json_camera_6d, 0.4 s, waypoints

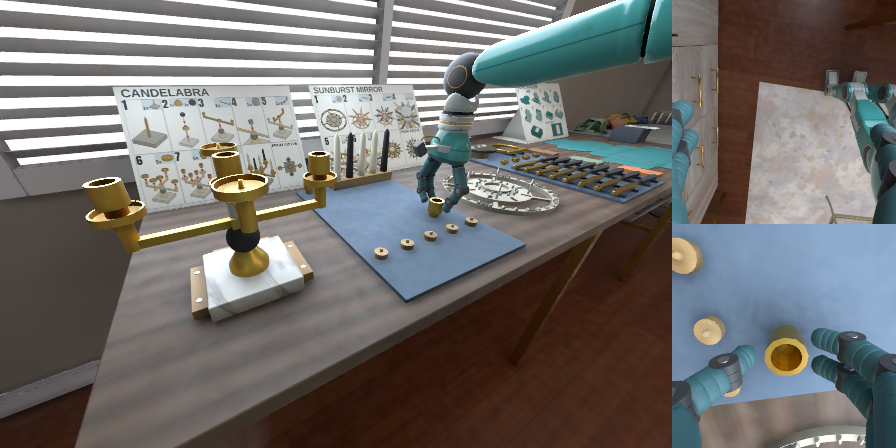R 225 -53 549, -1 87 50, -37 -46 81, 40, tips 0 -29 145, 12 28 146, -12 29 146. L -452 25 -282, 0 87 50, 83 -28 48, 126, tips 0 75 145, 12 -74 147, -12 -74 147. Base. Head -34 30. Camera 277, 0 -87 -50
{"right": {"position": [0.225, -0.053, 0.549], "rotation": [-0.929, 0.176, -0.325, -0.370, -0.464, 0.805], "gripper": 0.040, "thumb": [0.000, -0.029, 0.145], "index": [0.012, 0.028, 0.146], "middle": [-0.012, 0.029, 0.146]}, "left": {"position": [-0.452, 0.025, -0.282], "rotation": [-0.559, -0.415, 0.718, 0.829, -0.279, 0.484], "gripper": 0.126, "thumb": [0.000, 0.075, 0.145], "index": [0.012, -0.074, 0.147], "middle": [-0.012, -0.074, 0.147]}, "base": [0.000, 0.000, 0.000], "head": [-0.592, 0.523]}

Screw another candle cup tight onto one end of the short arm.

{"right": {"position": [0.225, -0.048, 0.552], "rotation": [-0.929, 0.176, -0.325, -0.369, -0.465, 0.804], "gripper": 0.036, "thumb": [0.000, -0.026, 0.145], "index": [0.012, 0.024, 0.146], "middle": [-0.012, 0.025, 0.146]}, "left": {"position": [-0.452, 0.025, -0.283], "rotation": [-0.559, -0.416, 0.717, 0.829, -0.279, 0.485], "gripper": 0.126, "thumb": [0.000, 0.075, 0.145], "index": [0.012, -0.074, 0.147], "middle": [-0.012, -0.074, 0.147]}, "base": [0.000, 0.000, 0.000], "head": [-0.592, 0.523]}
